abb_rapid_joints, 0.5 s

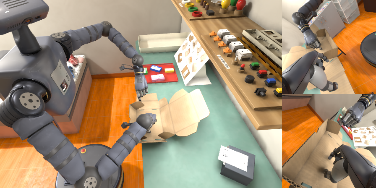R joints 37 31 -53 97 64 -61 -46, 495 -48 866, 19 1 -98, 5 100 2, 20, tips 13 25 122, 15 75 124, 6 44 69, -10 41 61, -22 40 55. L joints 82 55 -108 104 109 -40 -59, 459 170 913, 8 1 -100, 1 100 1, 50, tips 15 -3 124, 15 -91 125, 6 -44 74, -10 -41 66, -21 -39 60. Torso joints 763. Base. Camera 449 -629 1664, 2 74 -68, 100 -6 -4
T_ROB_R: MoveAbsJ [36.6,30.5,-53.3,96.8,64.2,-60.7,-45.6], vmax, fine, tool0;
T_ROB_R: g_MoveTo 19.6;
T_ROB_R: Set_thumb [13.4,25.0,122.3];
T_ROB_R: Set_index [14.8,75.4,124.3];
T_ROB_R: Set_middle [6.5,43.8,68.9];
T_ROB_R: Set_ring [-10.1,41.2,61.1];
T_ROB_R: Set_little [-21.6,40.1,55.2];
T_ROB_L: MoveAbsJ [81.9,55.0,-107.6,104.1,109.4,-39.9,-58.9], vmax, fine, tool0;
T_ROB_L: g_MoveTo 49.5;
T_ROB_L: Set_thumb [14.8,-2.8,124.3];
T_ROB_L: Set_index [14.9,-90.9,125.0];
T_ROB_L: Set_middle [6.3,-43.7,74.1];
T_ROB_L: Set_ring [-9.7,-40.5,66.2];
T_ROB_L: Set_little [-21.0,-38.9,59.8];
Set_torso [763.4];
Set_base [0.0,0.0,0.0];

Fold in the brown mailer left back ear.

T_ROB_R: MoveAbsJ [36.2,30.3,-53.9,94.8,64.2,-60.7,-46.6], vmax, fine, tool0;
T_ROB_R: g_MoveTo 35.2;
T_ROB_R: Set_thumb [14.5,12.5,124.3];
T_ROB_R: Set_index [15.0,81.4,125.3];
T_ROB_R: Set_middle [6.5,43.7,72.8];
T_ROB_R: Set_ring [-10.0,41.0,63.6];
T_ROB_R: Set_little [-20.6,38.9,57.5];
T_ROB_L: MoveAbsJ [78.9,48.8,-101.5,77.8,129.0,-55.9,-77.6], vmax, fine, tool0;
T_ROB_L: g_MoveTo 43.1;
T_ROB_L: Set_thumb [14.8,-7.1,124.3];
T_ROB_L: Set_index [14.9,-86.8,125.0];
T_ROB_L: Set_middle [6.3,-43.7,75.1];
T_ROB_L: Set_ring [-9.7,-39.5,66.2];
T_ROB_L: Set_little [-21.1,-38.9,59.5];
Set_torso [761.5];
